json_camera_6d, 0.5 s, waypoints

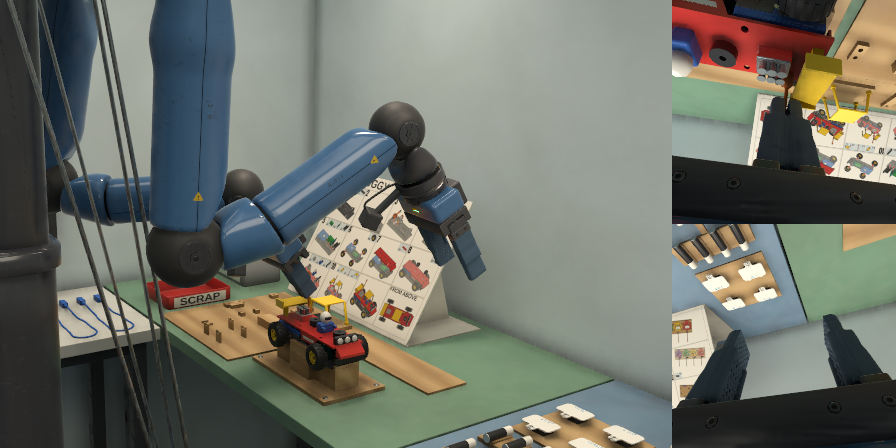R 176 54 1277, 43 80 42, -45 -21 87, 68. L -53 112 1560, 46 74 50, -56 -20 80, 2. Base. Camera 595, 2 -97 -23
{"right": {"position": [0.176, 0.054, 1.277], "rotation": [-0.784, 0.558, -0.271, -0.450, -0.211, 0.868], "gripper": 0.068}, "left": {"position": [-0.053, 0.112, 1.560], "rotation": [-0.694, 0.647, -0.317, -0.558, -0.203, 0.805], "gripper": 0.002}, "base": [0.000, 0.000, 0.000]}

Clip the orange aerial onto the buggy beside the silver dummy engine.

{"right": {"position": [0.176, 0.054, 1.277], "rotation": [-0.784, 0.558, -0.271, -0.450, -0.211, 0.868], "gripper": 0.068}, "left": {"position": [-0.053, 0.112, 1.560], "rotation": [-0.692, 0.648, -0.316, -0.558, -0.203, 0.805], "gripper": 0.022}, "base": [0.000, 0.000, 0.000]}
